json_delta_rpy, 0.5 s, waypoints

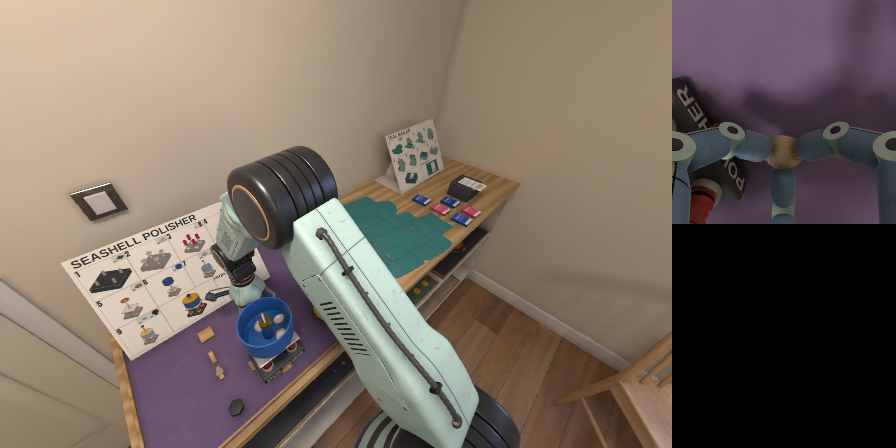R 503 67 894, -1 0 -100, 65 -76 0, 21, tips 0 -19 132, 16 9 132, -16 9 133. Base. Camera 35 154 1570, 58 -50 -64, -65 -76 0

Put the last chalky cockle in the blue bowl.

{"arm": {"position": {"x": -10.1, "y": 2.6, "z": 126.9}, "rotation": {"roll": -0.5, "pitch": -3.3, "yaw": 21.3}, "grip": 0.05, "thumb": {"thumb_x": 0.0, "thumb_y": 2.2, "thumb_z": -1.2}, "index": {"index_x": -4.7, "index_y": -2.3, "index_z": -2.4}, "middle": {"middle_x": 4.8, "middle_y": -2.2, "middle_z": -2.5}}, "base": {"forward": 0.0, "left": -0.1, "turn_left": 0.0}}
